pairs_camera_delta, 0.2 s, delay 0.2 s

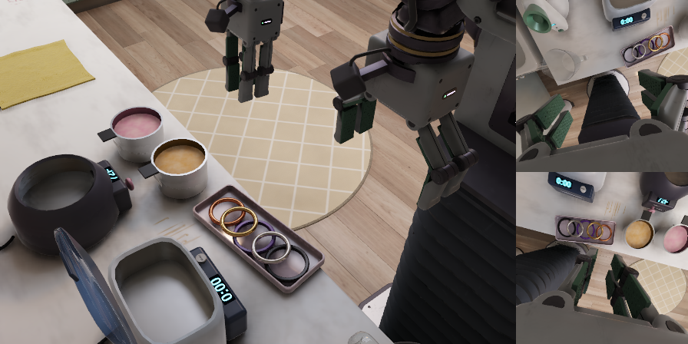R -17 -141 832, -6 77 64, -55 -56 62, 26. L 147 -9 576, 0 71 70, -58 -57 58, 112. Camera 755, 0 -71 -70

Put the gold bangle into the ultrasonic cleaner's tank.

R: position x=-32 y=+91 z=+42 rotation rx=-7.9 ry=-2.2 rz=+6.1 grip=-1 | L: position x=+0 y=-1 z=+0 rotation rx=+0.0 ry=-0.1 rz=+0.1
